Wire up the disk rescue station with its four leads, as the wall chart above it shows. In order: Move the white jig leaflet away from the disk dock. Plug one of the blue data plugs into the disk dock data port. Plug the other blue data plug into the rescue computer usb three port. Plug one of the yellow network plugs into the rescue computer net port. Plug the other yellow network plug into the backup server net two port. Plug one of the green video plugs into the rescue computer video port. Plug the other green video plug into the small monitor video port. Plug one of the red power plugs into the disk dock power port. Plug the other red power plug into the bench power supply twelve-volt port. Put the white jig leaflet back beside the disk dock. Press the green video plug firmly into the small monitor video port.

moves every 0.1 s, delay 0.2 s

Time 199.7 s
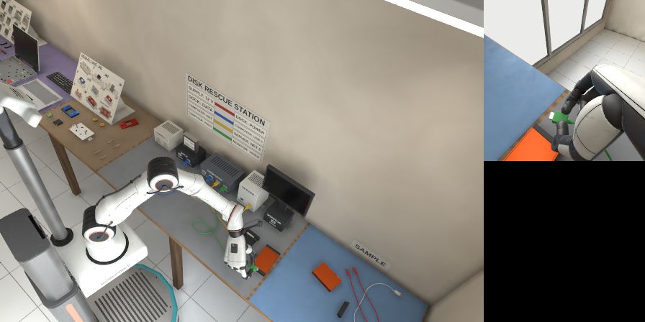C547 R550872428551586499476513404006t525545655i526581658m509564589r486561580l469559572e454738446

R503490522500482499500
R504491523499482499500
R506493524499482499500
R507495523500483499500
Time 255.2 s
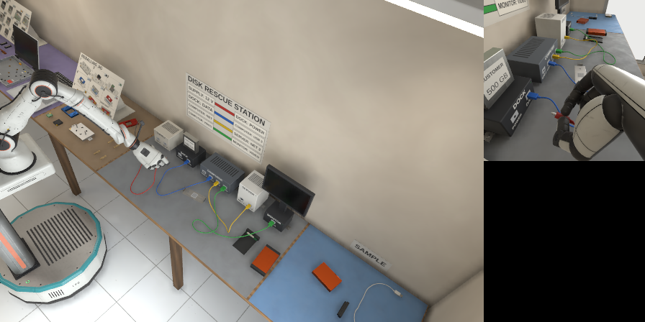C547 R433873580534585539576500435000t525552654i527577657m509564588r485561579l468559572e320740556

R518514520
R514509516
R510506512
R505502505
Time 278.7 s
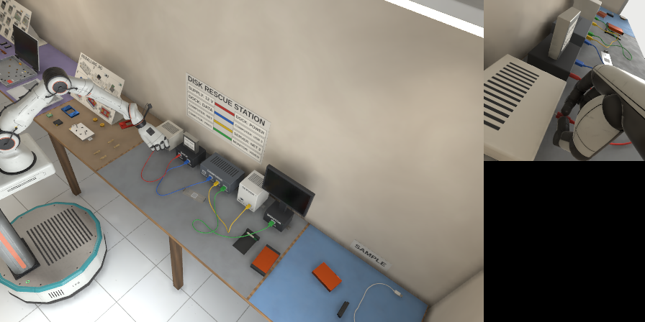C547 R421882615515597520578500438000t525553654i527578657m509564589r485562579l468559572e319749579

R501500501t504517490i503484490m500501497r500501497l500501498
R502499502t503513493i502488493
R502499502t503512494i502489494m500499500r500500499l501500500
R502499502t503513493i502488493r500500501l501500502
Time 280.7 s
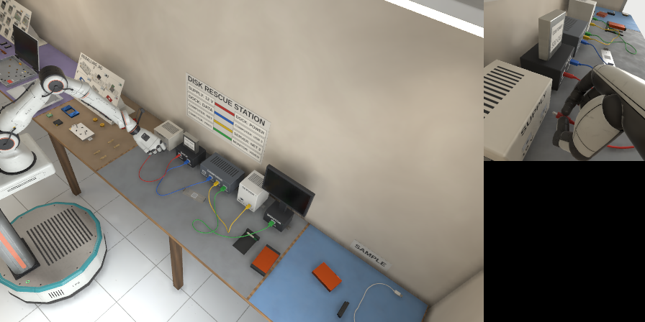C547 R419882611528589535579500439000t526553654i528578657m509564587r485562578l468560571e317744574

Rt505526484i505476484
Rt504526484
Rt503522487i504480487l501500500
Rt503518490i503484491m500501498r500501498l500501498
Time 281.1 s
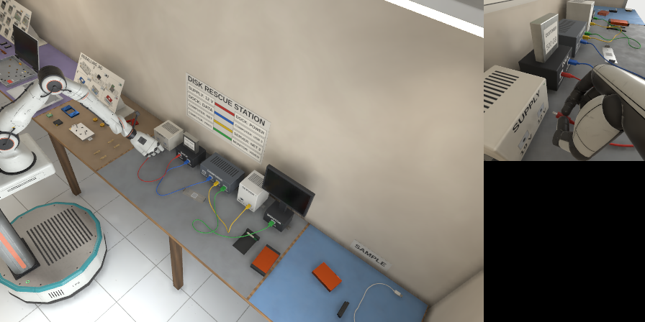C547 R418882611531586541580500440000t526553654i526578656m509564588r485562579l468560572e317744573

Rt502514492i502488493
Rt502512494i499489494m500500499r500500499l501500500
Rm500499501r500500501
hold
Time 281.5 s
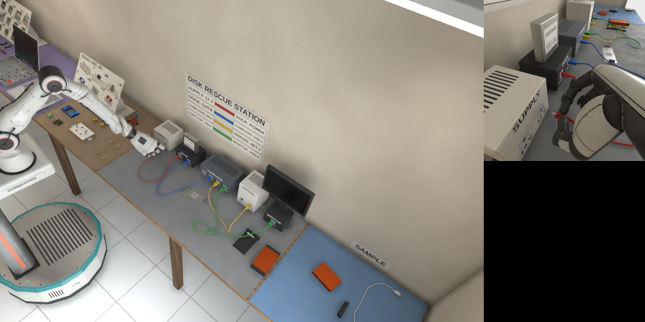C547 R418882611531586541580500439000t525553654i528578657m509565586r486562577l468561570e317744573

R500499499
R501499500497502502500
R502498503494503505500i502490494m500500501r500499501l501499501
R503497506492503507500t502514492i502488493
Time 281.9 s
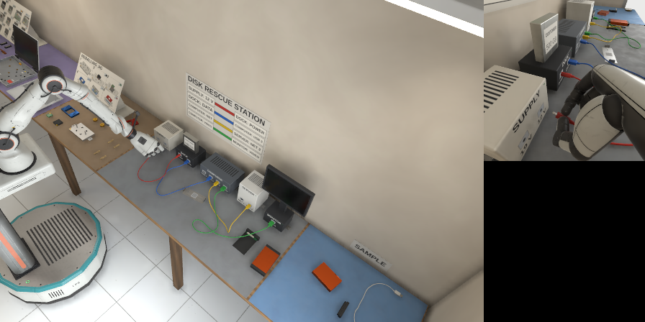C547 R418882610531586540579500439000t525553655i526578657m509564587r486562578l468560571e317744573

R503498505491504508500t503517491i503486491
R503498505490504508500t503519489i503483490m500500501
R503498506490504509500t504522487i504480487
R503499506489504510500t503524486i501478485
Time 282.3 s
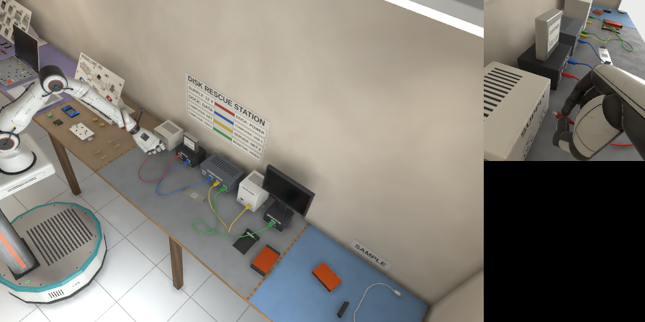C547 R419882612525592530576500435000t526553655i527578657m509564588r486561579l469559572e317745576

R502499506491503508500t504527484i502475483
R502499505496501504500i505476484
R503499504
R503499503t505527483
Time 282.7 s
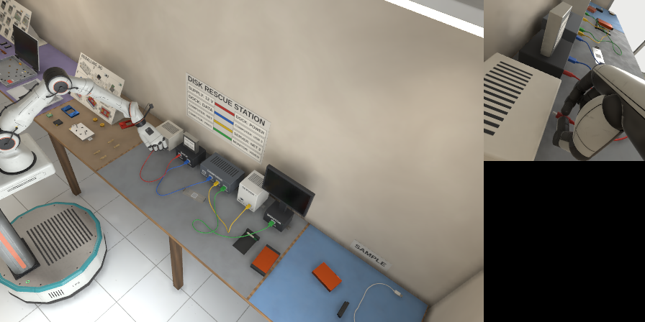C547 R420882614513598514572500431000t526553655i527578657m509564589r486561579l469559572e319751581

R502499503t504523486i504480487m500500499r499501499l500501500
R502499503t503519489i503483490m500501497r499501497l500501498
R502499502t502514492i502487493l500501498
Rt502513493m500500499r500500499l501500500
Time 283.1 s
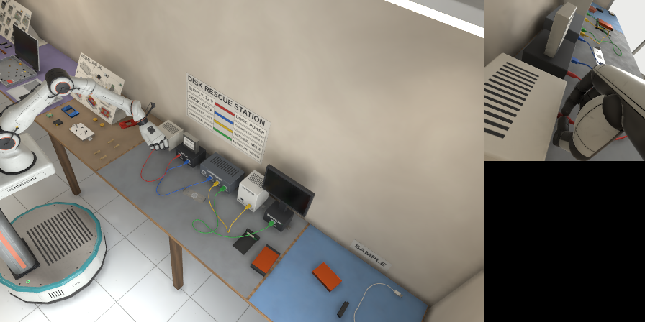C547 R421882615513598513572500431000t526553655i527578657m509564588r485562579l468560572e320753582

Rt503516491i500485490m500500501r500500501
Rt505519489i504483489m500499502
Rt504522487i503480487r500500501l501500501
Rt504524486i503478486
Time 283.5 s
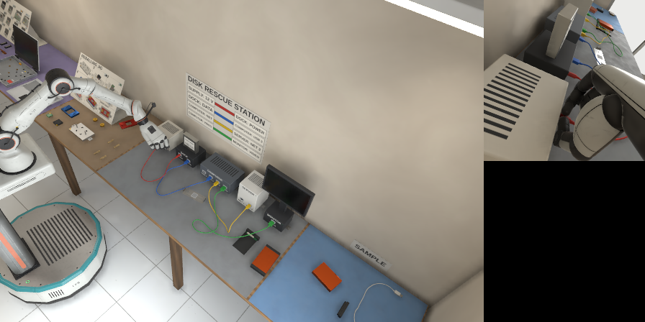C547 R421882615513598513572500431000t526553654i528578657m509565587r485562578l468560571e320753582

R500499500t505527484i505476484
R498499498
R497499496
R497499496
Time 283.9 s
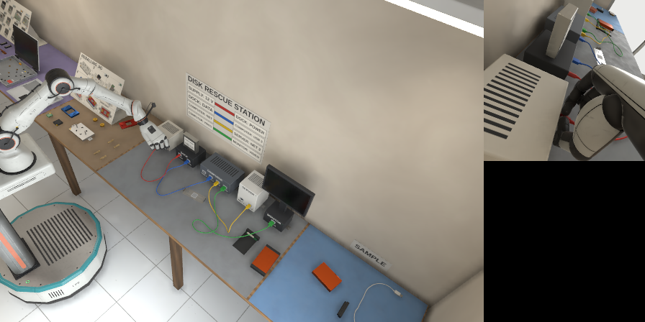C547 R421882616513598514572500431000t525553654i526578657m509564588r486562579l468560571e320753582

R498500498
R499499500t504523486i504480487
R501499502t503519489i503484490m500501498r500501498l500501499
R502499503t502515492i502488493m500501497r500501497
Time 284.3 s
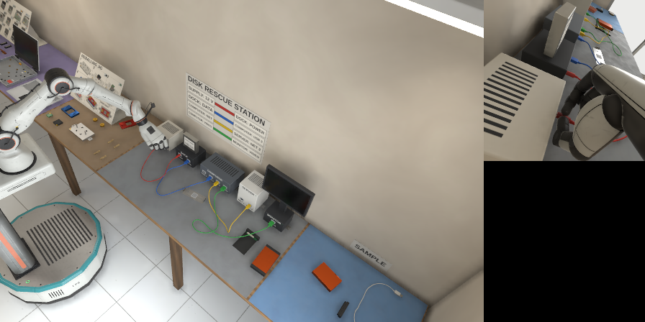C547 R420882615513598514572500431000t526553655i526578656m509564588r486562579l468560571e319752581

R502500502t502512493i501489494m500501499r500500499l500500499
R501499502t503515492i501487492m500500501l501499501
Rt504518490i503484491m500499502r500499501
Rt504520488i503482489m500499502
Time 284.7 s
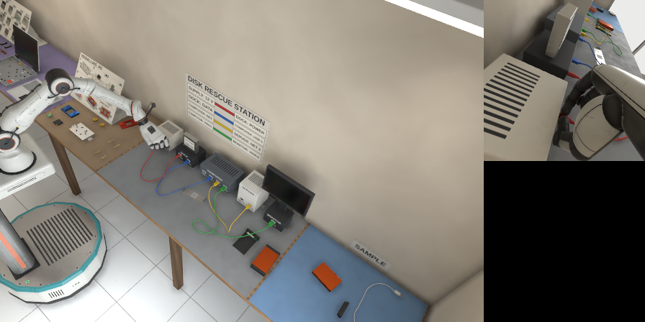C547 R421882615513598514572500431000t525553654i527578657m509565586r486562577l468561570e320753582

Rt504523487i502479487
Rt504526484i503476484r500500501l501500501
Rt505527483
R501499501500501500500
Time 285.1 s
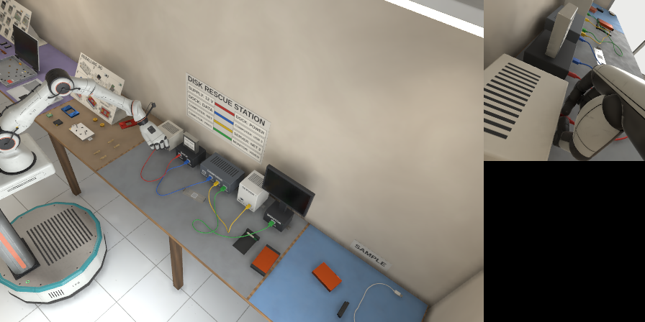C547 R421882616513598514572500431000t525553654i526578656m509564588r486561578l468560571e320753582

R502499502500503500500
R504498505500503500500
R505498507500503500500
R506497507
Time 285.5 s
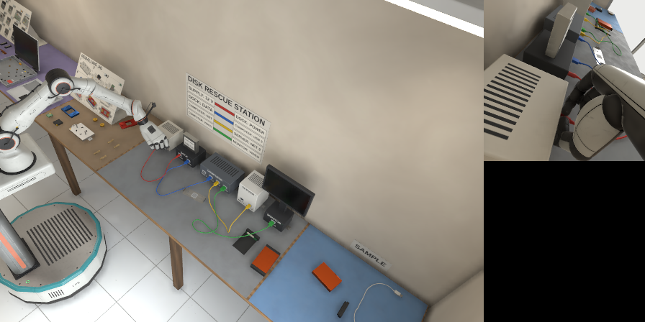C547 R421882616513598513570500429000t525553654i526578656m509564589r486562579l469560572e320754583

R506497507500502500500
Rt505526485i506475483
R505498505
R503498504501500500500
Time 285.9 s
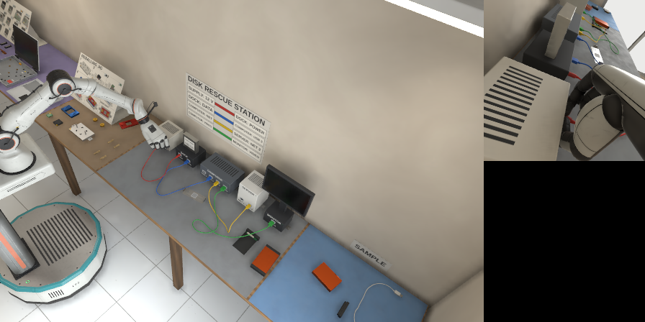C547 R422882617514598512568500427000t524554654i526578657m509564589r486562579l469560572e321756584

hold
hold
R502498502500498500500
R501498499500496500500
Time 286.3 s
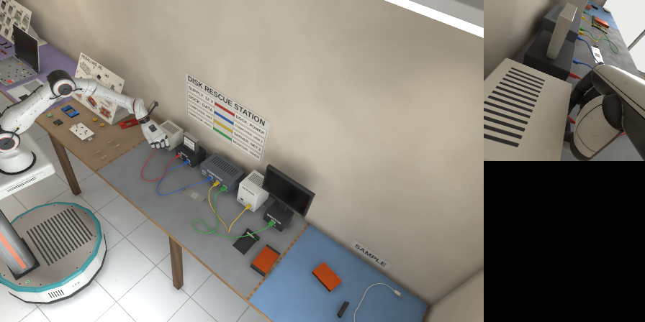C547 R423882617513598513568500427000t523554654i526578657m509564589r486562579l469560572e321756584

R500498498500497500500
R499498498
hold
R499498498500500500500t504523486i505477484
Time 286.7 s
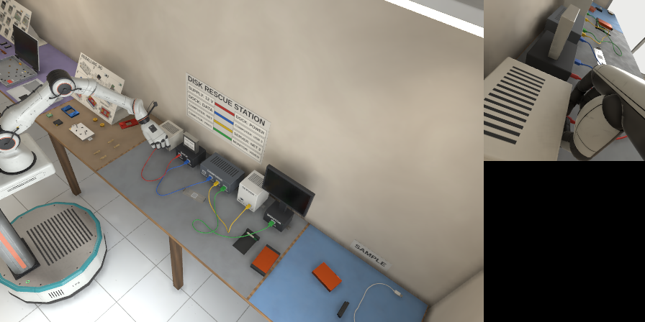C547 R423882617513598513571500430000t524553654i526578657m509564589r486562579l469560572e320754583

Rt504525485i505475483
hold
Rt503523487i504477485
Rt501511495i501489494
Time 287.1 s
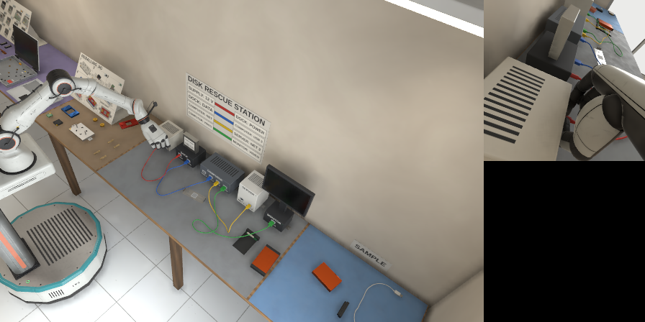C547 R423882617513598513571500430000t524553654i527578657m509564589r486562579l469560572e320754582

R500499500t499500500i499500500
Rt500499500i500501500
Rt500498500i500502500
Rt500498499i500502499
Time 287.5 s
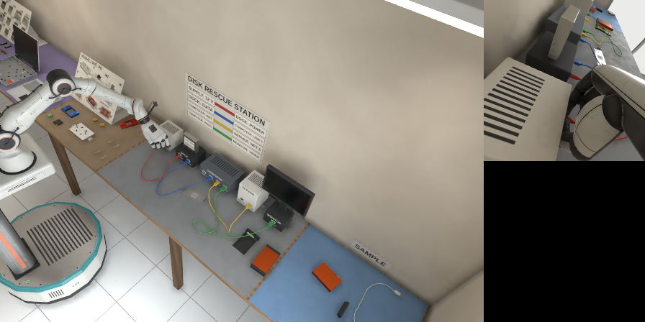C547 R423881617513598513571500430000t524552655i526579657m509564589r486562579l469560572e320754582

R499498500t501496499i500504499
R499497500t501491500i499510500m500498507r500497504l501498505
R499496499t500486502i498514500m500497510r500498504l500498504
R498492497t499488501i498514500m499499512r500497509l501497508
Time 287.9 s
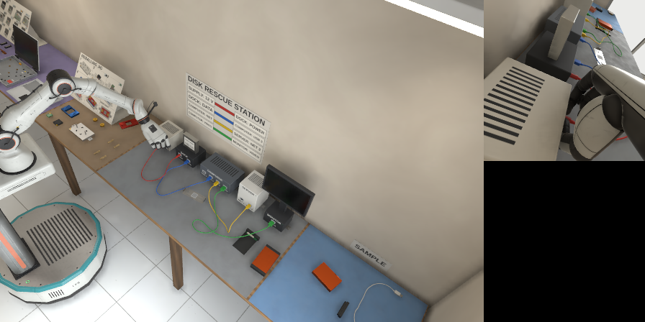C547 R423881617513598513571500430003t524548654i526583656m509564589r486561580l469560572e320754582

R496487495i499508500m499500509r500499506l500500505
R492480494l500501504
R488474495m500500503r500500503l501500502
R482472501501496498500l501500502
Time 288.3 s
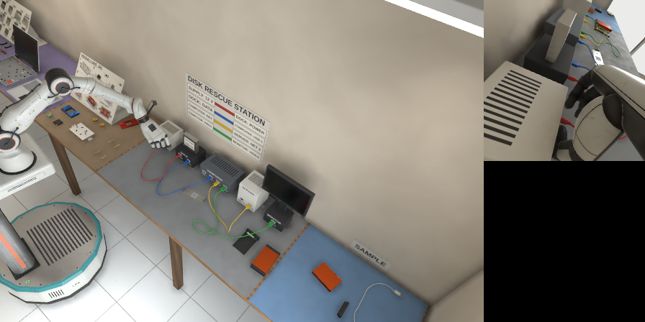C547 R421877616513598513571500430023t524535655i524598657m509562603r486558589l469557581e318750581

R476473508502491496500r500500503l501499502
R471473513504488495500r500500503
R468472515505485494500r500499502l500499501
R467473516506484495500l500499501
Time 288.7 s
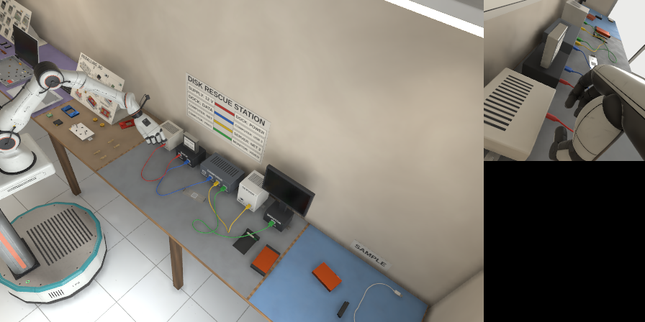C547 R415867617515598516576499435024t523535655i524598657m509562605r486558592l469557583e311741577

R467472516507484496500
R469472515508484497500
R468471516509484498500
R468472516510484499500
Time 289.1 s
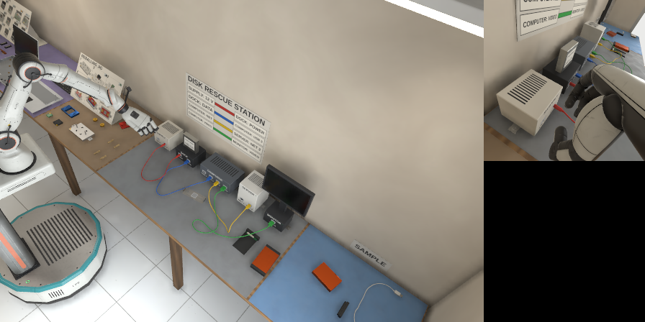C547 R399853625518594530590496457024t524535655i524598657m509562605r486557594l469556584e293725567

R468471517510484499500
R469471516509484500500
R469471517508484501500
R470471517507484502500
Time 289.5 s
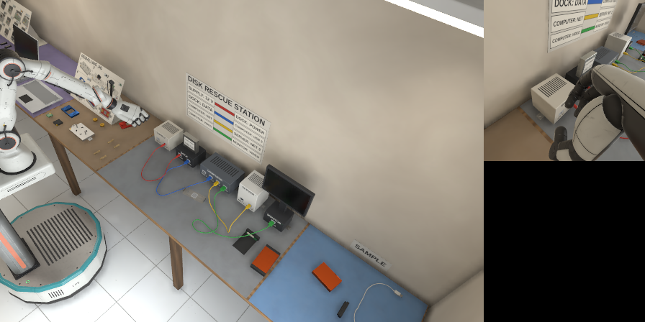C547 R385840634512588546598498479024t524535655i524598657m509562605r486557594l469555584e281718557

R468469519506483502500
R470470520505483502500
R472474521504484503500
R475477521502485504500
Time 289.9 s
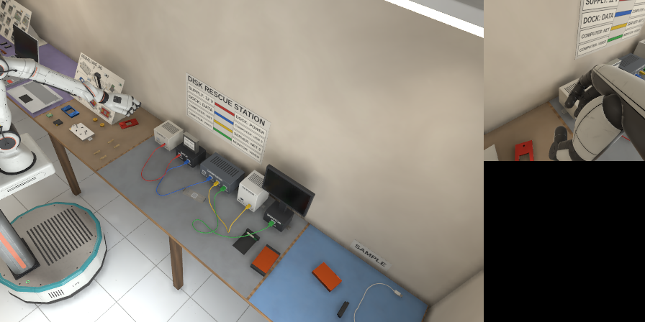C547 R370828642498584554600500503024t524535655i524598657m509562605r486557594l469555584e272715550

R475477525500484504500
R473478529498482503500
R473480533497482503500
R474483535496483503500
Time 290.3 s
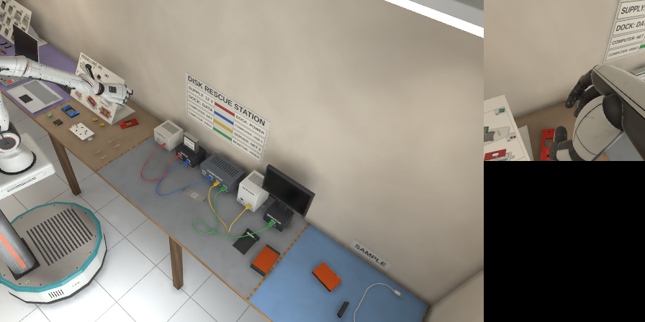C547 R357818652481583553596504527024t524535655i524598657m509562605r486557594l469555584e269714548

R476487538494483503500
R477490540493483503500
R478493543491484502500
R478496544490485500500
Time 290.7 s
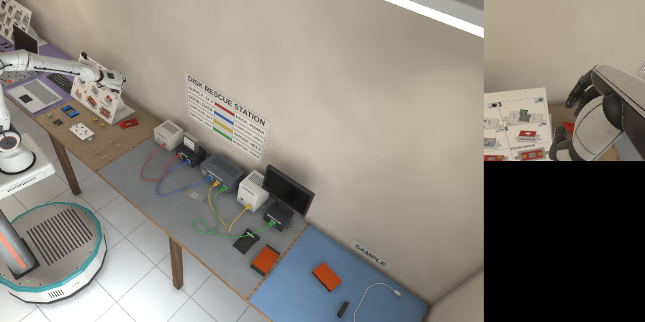C547 R344813667466586538586511550024t524535655i524598657m509562605r486557594l469555584e273716555

R478499546489486499500
R479502547489488498500
R479503548488489496500
R479504546489491494500
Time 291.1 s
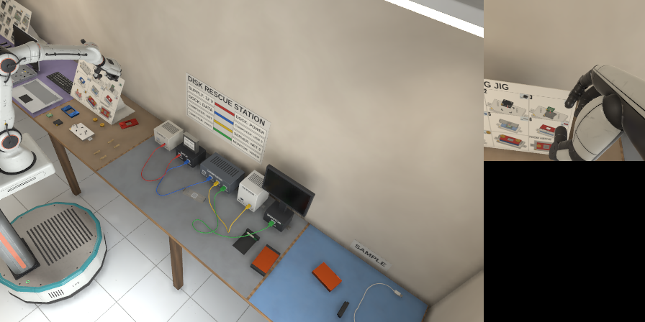C547 R334812685461591514573521565024t524535655i524598657m509562605r486557594l469555584e280722572

R478504546490493493500
R477505544490496492500
R479505540492498491500
R481504537494499490500
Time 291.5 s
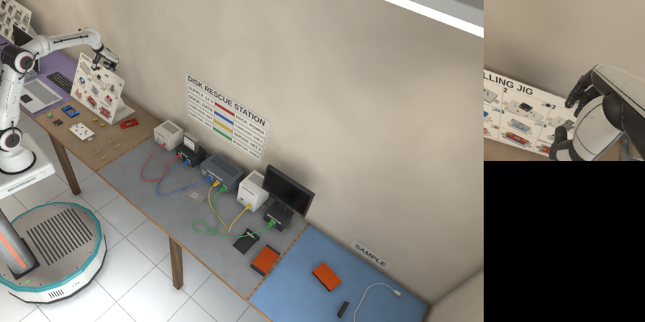C547 R325815705469595493567527569024t524535655i524598657m509562605r486557594l469555584e282734592

R487502526496500492500
R491501516498500495500
R497500506
hold
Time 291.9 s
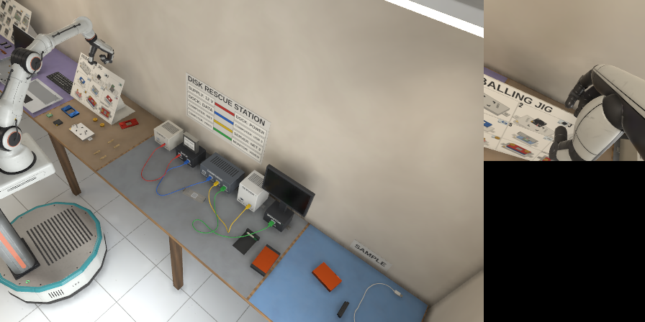C547 R318817718481597483570525567024t524535655i524598657m509562605r486557594l469555584e279745605

hold
hold
hold
hold
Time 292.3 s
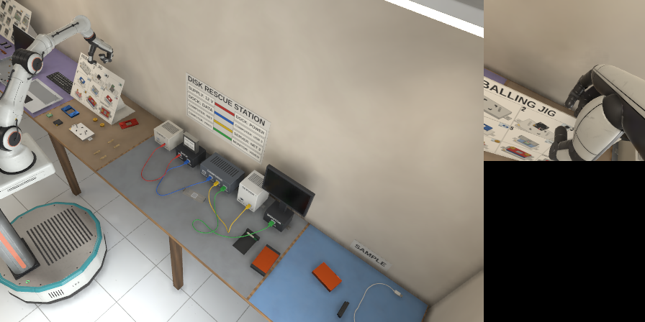C547 R318817720482597483570524567024t524535655i524598657m509562605r486557594l469555584e279745605

hold
R500499497
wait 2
R500498499
hold
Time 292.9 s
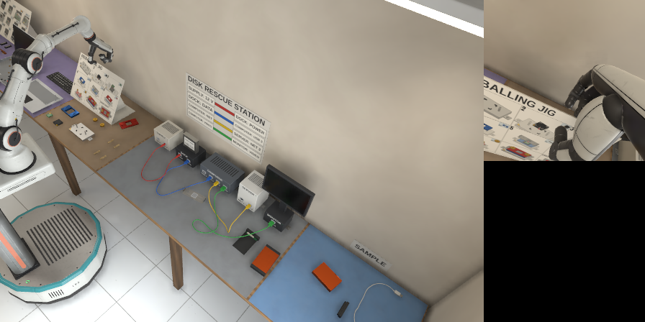C547 R318817719482597483570524567024t524535655i524598657m509562605r486557594l469555584e279745605

R500500500
R500503503
R499509506
R498516507
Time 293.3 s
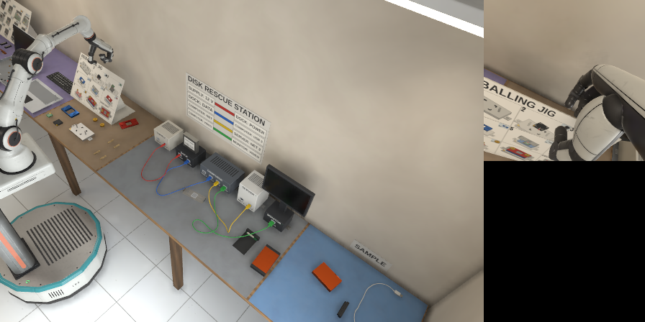C547 R318818720482597483570525567024t524535655i524598657m509562605r486557594l469555584e279746606

R498521505
R499522501
R499520499
R499515498
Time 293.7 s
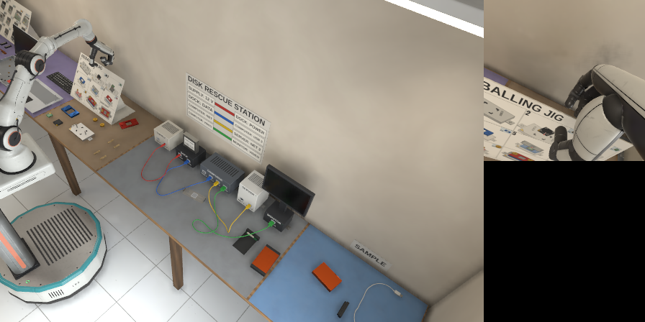C547 R317827723482597483570525567024t524535655i524598657m509562605r486557594l469555584e279749608

R500509498
hold
hold
Rt501503500i500498500
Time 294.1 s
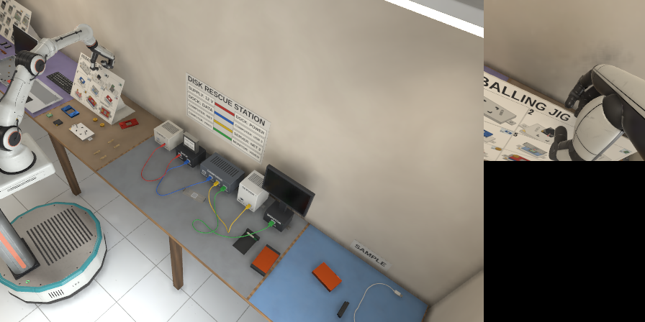C547 R317831723482597483570524567024t524535655i524598657m509561604r486557594l469555584e279749609

Rt501506500i500495500
Ri500495500
Ri500495500
Ri501495500
Rt500501500i501495500
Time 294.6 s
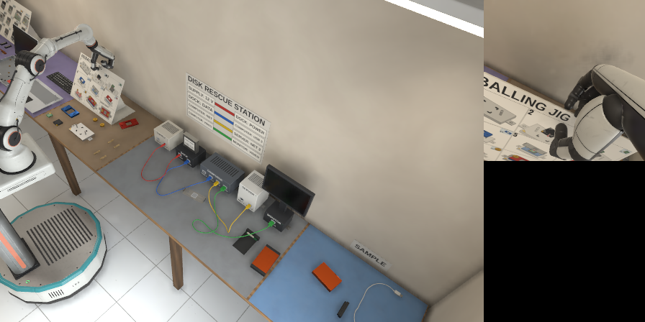C547 R317831723482597483570524567015t525540655i524593657m509561604r486557594l469555584e279749609

Rt500502500i501495500
Rt500503500i500495500
Rt500504500i500495500
Rt500504500i501494500
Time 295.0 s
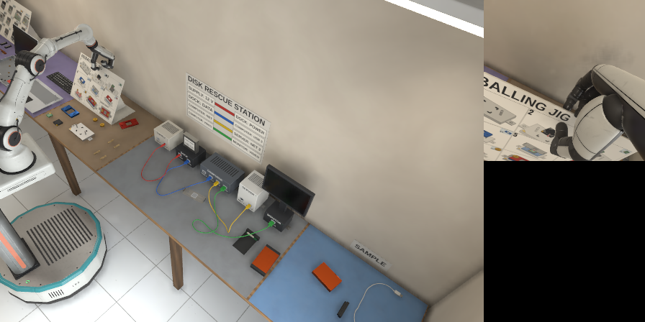C547 R317831723482597483570524567010t525543655i525587657m509561604r486557594l469555584e279749608

Rt500504500i501494500
Rt500504500i501494500
Rt499504500i500494500
Rt499504500i500494500
